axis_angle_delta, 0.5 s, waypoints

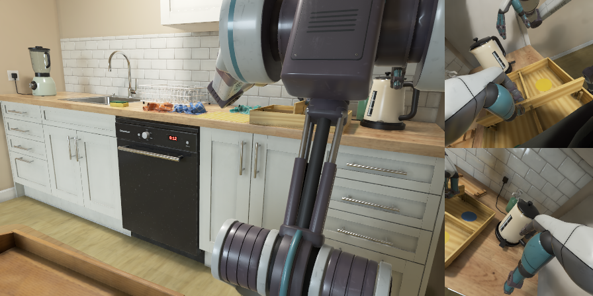R 681 -130 1104, 0 0 -100, 100 0 0, 119, tips 21 -14 152, 30 130 154, 6 130 155. L 780 222 1010, -19 -2 -98, -5 100 -1, 2, tips 22 -45 153, 31 -66 154, 6 -68 154. Base. Camera -601 -84 1128, 85 46 -25, 48 -88 3

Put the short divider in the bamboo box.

left position: 0.0 0.0 -0.7; rotation: -0.87 0.48 0.06 0.1; gripper: 0.0; thumb: 0.6 -2.8 -1.1; index: -0.2 2.0 -1.0; middle: 0.1 0.6 -0.3
